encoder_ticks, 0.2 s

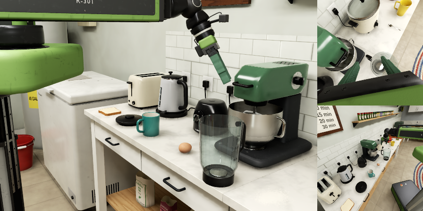R joints -44 12 -24 -73 -131, 559 363 330, 48 -9 -87, -5 -100 7, 72. Torso joints 836. Camera 534 -661 506, -18 95 -26, 98 19 0
1551,12,1776,1220,563,72,836

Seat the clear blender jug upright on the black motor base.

1551,12,1776,1221,563,72,808
